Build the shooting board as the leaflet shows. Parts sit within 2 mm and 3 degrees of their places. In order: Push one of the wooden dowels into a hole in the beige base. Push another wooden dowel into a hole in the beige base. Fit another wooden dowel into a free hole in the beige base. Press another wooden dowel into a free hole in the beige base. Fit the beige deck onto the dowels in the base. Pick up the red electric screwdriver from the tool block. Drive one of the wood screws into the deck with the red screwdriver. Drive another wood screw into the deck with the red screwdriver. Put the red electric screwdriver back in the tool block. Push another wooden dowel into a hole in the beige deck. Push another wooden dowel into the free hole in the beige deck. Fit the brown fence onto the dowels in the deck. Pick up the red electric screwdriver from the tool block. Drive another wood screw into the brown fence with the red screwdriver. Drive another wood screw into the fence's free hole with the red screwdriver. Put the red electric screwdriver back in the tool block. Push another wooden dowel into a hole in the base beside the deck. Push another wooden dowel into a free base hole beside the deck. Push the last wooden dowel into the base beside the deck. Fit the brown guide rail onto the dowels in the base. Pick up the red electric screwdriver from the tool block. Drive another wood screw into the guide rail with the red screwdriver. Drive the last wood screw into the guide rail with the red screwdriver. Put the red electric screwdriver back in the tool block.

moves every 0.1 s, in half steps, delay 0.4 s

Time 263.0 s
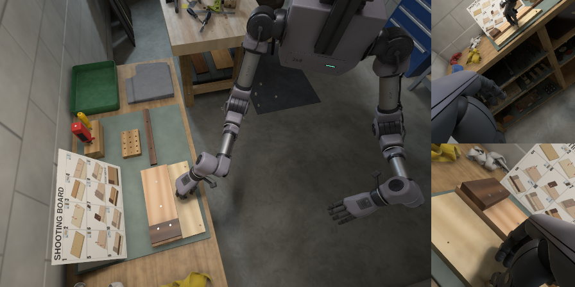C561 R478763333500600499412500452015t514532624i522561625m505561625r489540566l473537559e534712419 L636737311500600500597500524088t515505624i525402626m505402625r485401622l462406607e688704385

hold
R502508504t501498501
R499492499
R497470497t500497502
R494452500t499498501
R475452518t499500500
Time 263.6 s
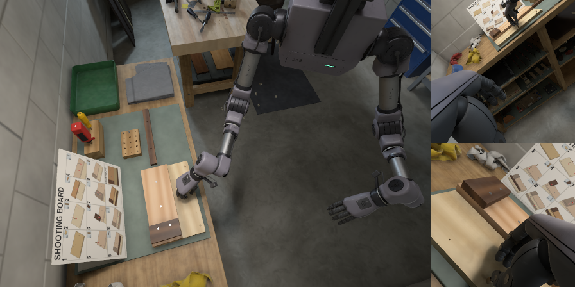C561 R479764333501600499413500452013t515534623i522561625m505561625r489540566l473537559e534713420 L636737311500600500597500524088t515505624i525402626m505402625r485401622l462406607e687705385

R455460537
R436476552
R425490561
R419498564
R416498567
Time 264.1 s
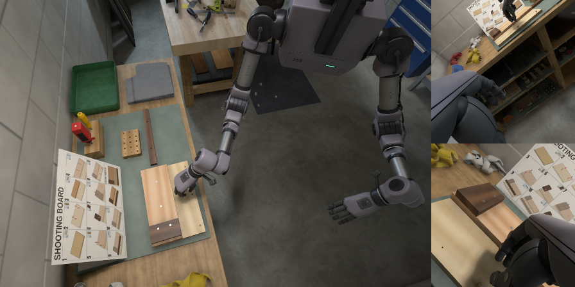C561 R476756335500600500412500452015t515531625i522561625m505561625r489540566l473537559e532712421 L636737311500600500597500524088t515505624i525402626m505402625r485401622l462406607e688705385

R418498566
R418498566
R419498564
R418498566
R418498566
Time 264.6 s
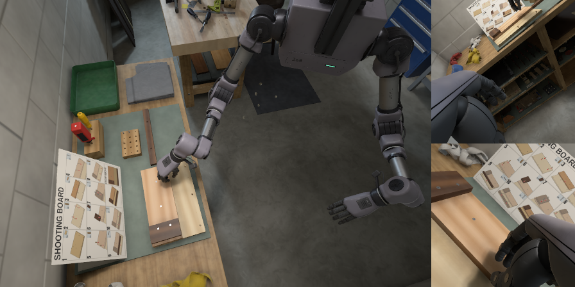C561 R456753350500600500412500452015t515532625i522561625m505561625r489540566l473537559e514710436 L636737311500600500597500524088t515505624i525402626m505402625r485401622l462406607e688705385

R418498566
R420498565
R420500565
R420498565
R419498564
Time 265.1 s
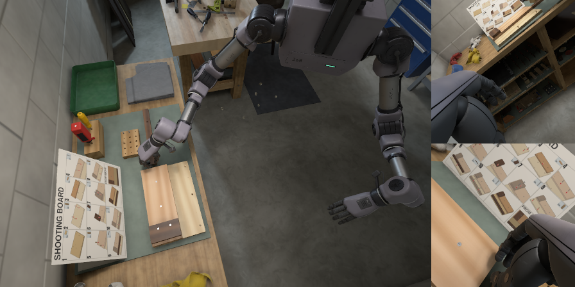C561 R434752368500600500412500452015t515532625i522561625m505561625r489540566l473537559e496700452 L636737311500600500597500524088t515505624i525402626m505402625r485401622l462406607e688705385

R418498566
R423498562
R434498554
R448500542
R463500528
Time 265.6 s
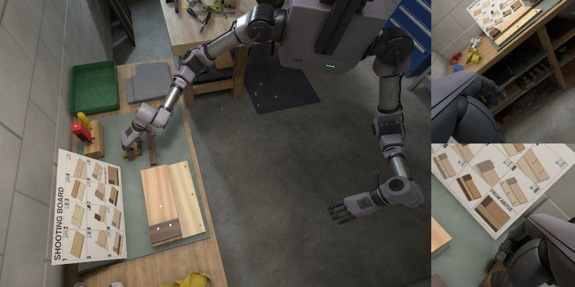C561 R412752386500600500412500452015t515532625i522561625m505561625r489540566l473537559e483687462 L636737311500600500597500524088t515505624i525402626m505402625r485401622l462406607e688705385

R475500521
R489500509
R497500503
R500500500500498500500
hold
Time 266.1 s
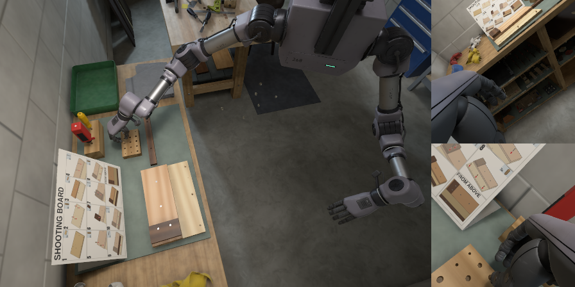C561 R396751399500600500412500452015t515532625i522561625m505561625r489540566l473537559e479681461 L636737311500600500597500524088t515505624i525402626m505402625r485401622l462406607e688705385

R500500500
hold
R501502499
R500514500
R500528500
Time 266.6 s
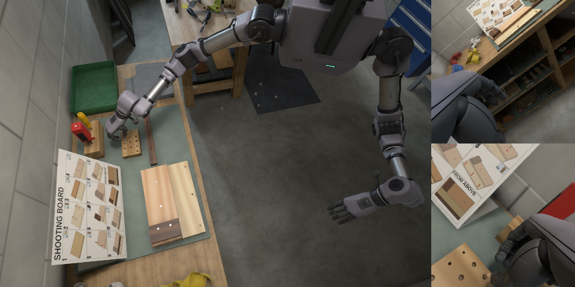C561 R394751400500600500413500451015t515532625i522561625m505561625r489540566l473537559e478680461 L636737311500600500597500524088t515505624i525402626m505402625r485401622l462406607e688705385

R499540499
R499542499
R499538499
R500532500
R500520500
R500512500501502501500
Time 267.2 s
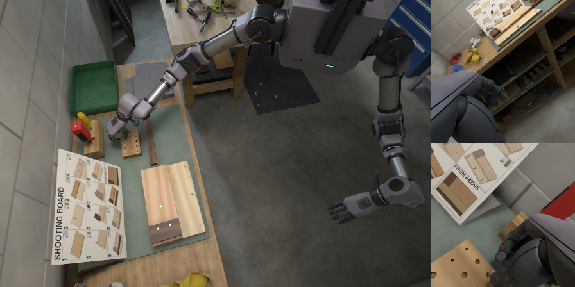C561 R394756400500600500413500451015t515532625i522561625m505561625r489540566l473537559e480684457 L636737311500600500597500524088t515505624i525402626m505402625r485401622l462406607e688705385

hold
hold
hold
Rt500502500m500498500
Rt500505500i500497500m500495500
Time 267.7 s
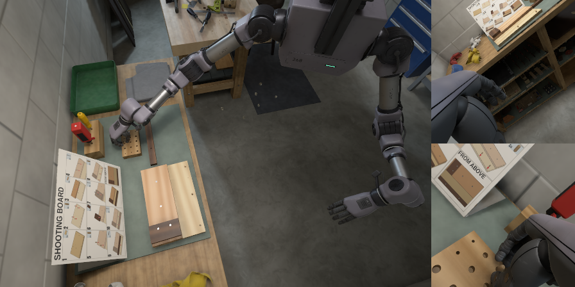C561 R394764400500600500413500451015t515532625i522561625m505561625r489540566l473537559e482687450 L636737311500600500597500524088t515505624i525402626m505402625r485401622l462406607e688705385

Rt500506500
Rt500506500i500496501m500495500
Rt500506500i500496501m500495500
Rt500506500i500495500m500495500
Rt500501499i499493499m500500499
Rt500506498i500497499m500498498
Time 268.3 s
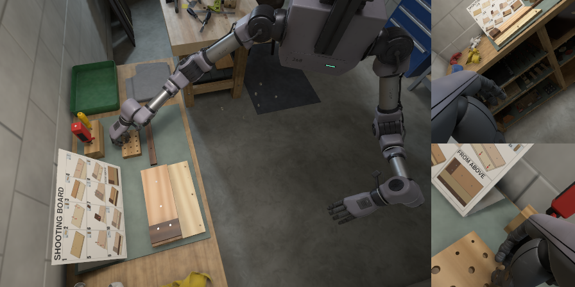C561 R394764400500600500412500452008t515535625i522559625m505558625r489540566l473537559e482688449 L636737311500600500597500524088t515505624i525402626m505402625r485401622l462406607e688705385

Rt501510496i500497498m500495497r500500497l500500498
Rt501511497
Rr500500497l500500497
Rt500508498m500494498r500500497
Rm500494497l500500498
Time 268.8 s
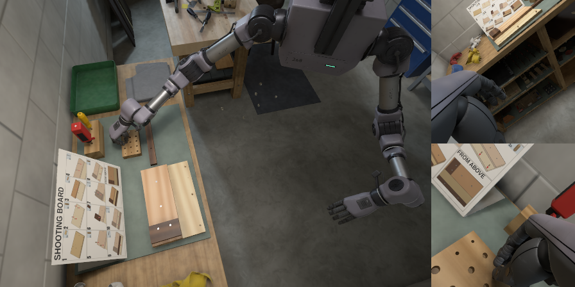C561 R394764400500600500412500452001t515538625i521553625m505555625r489540566l473537559e482688450 L636737311500600500597500524088t515505624i525402626m505402625r485401622l462406607e688705385

Rr500500497l500500498
hold
Rt500508497r500501497l500500498
R500496500
R499478501r500501498l500501498
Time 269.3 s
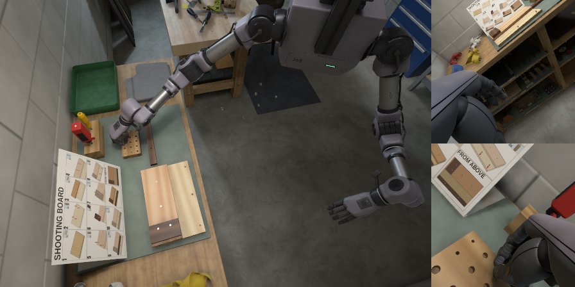C561 R394764400500600500412500452000t515541625i521553624m505555626r489540561l473537556e482688450 L636737311500600500597500524088t515505624i525402626m505402625r485401622l462406607e688705385

R501458499
R515446484500498500500r500501499l500501498
R534448466499494499500
R553466448499488499500
R565486435500484500500r500501499l500501499
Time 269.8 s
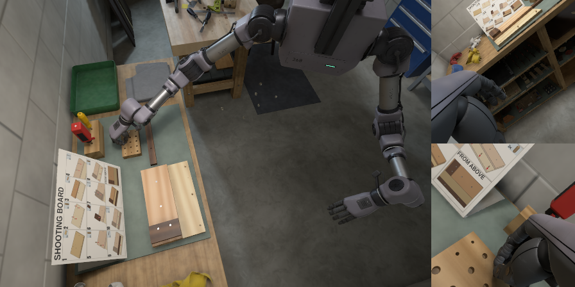C561 R394762400500600500412500452000t515541624i521553624m505555625r488541557l473538553e482687452 L636737311500600500597500524088t515505624i525402626m505402625r485401622l462406607e688705385

R574494426500482500500
R574494426499482499500
R574492426499482499500
R575494425500482500500
R575494422501482499500
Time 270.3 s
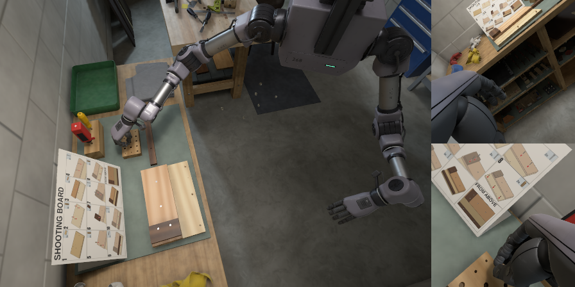C561 R405751389499600500417500445000t515541624i521553624m505555625r488542556l473539551e481684461 L636737311500600500597500524088t515505624i525402626m505402625r485401622l462406607e687705385

R575496422501482499500
R575496422499482499500
R575498425499484499500
R575500425500484500500
R575502425500482500500
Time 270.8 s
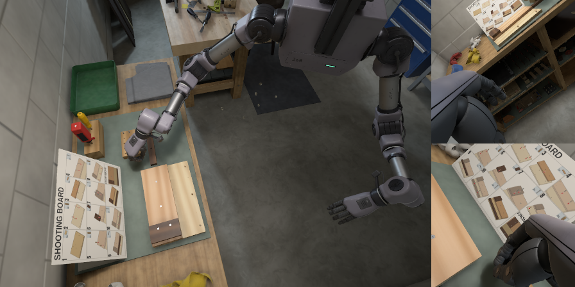C561 R425750369500600500427500432000t515541624i521553624m505555625r488543556l472540551e488693454 L636737311500600500597500524088t515505624i525402626m505402625r485401622l462406607e687705385

R574504426500482500500
R574504426500484500500
R576506423500484500500
R575508425500484500500
R574510426500484500500t499507498i500499500m500493497l500501500
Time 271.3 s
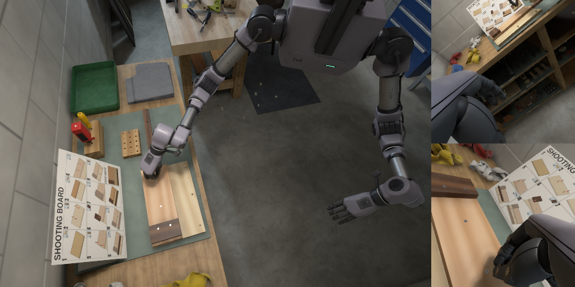C561 R445749349500600500439500421000t515541624i521553624m505555625r488543556l472540551e500703439 L636737311500600500597500524088t515505624i525402626m505402625r485401622l462406607e687705385

R575510425499482499500
R575510425499482499500
R574510426500484500500
R574512426500484500500
R572512428500484500500
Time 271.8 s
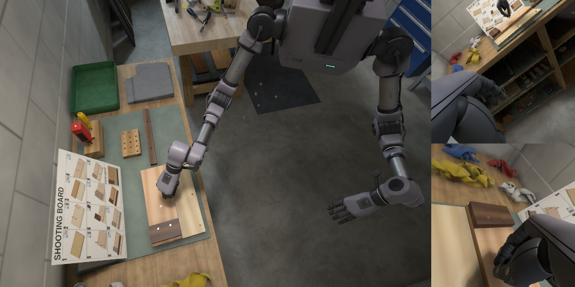C561 R465751328500600500452500413000t515541624i521553624m505555625r488543556l472540551e515707421 L636737311500600500597500524088t515505624i525402626m505402625r485401622l462406607e687705385

R560508441500486500500
R548506451500488500500
R534506466500492500500
R523504478500496500500
R510502490
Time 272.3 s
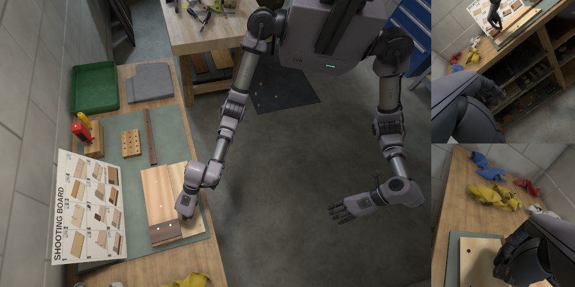C561 R485754308500600500466500406000t515541625i521553625m505555626r488543556l472540551e528703404 L636737311500600500597500524088t515505624i525402626m505402625r485401622l462406607e688705385

hold
hold
R501500501
hold
hold
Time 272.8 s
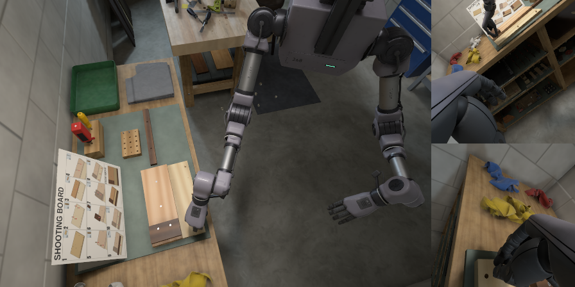C561 R494755300500600501472501404000t515541625i521553625m505555626r488543556l472540551e533699396 L636737311500600500597500524088t515505624i525402626m505402625r485401622l462406607e688705385

R499516499
R499530499
R499534501
R499532501
R500524500
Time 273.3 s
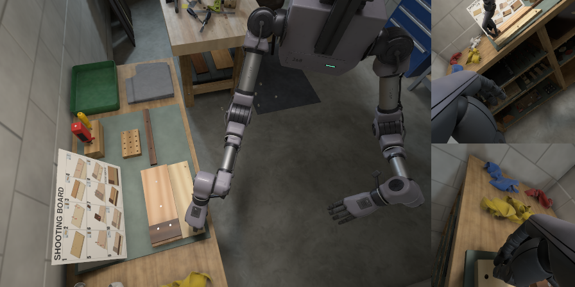C561 R494756300500600500472500404000t515541625i521553625m505555626r488543556l472540551e533699396 L636737311500600500597500524088t515505624i525402626m505402625r485401622l462406607e688705385

R499514499
R500508500
R500506500
R500508500
R500508500
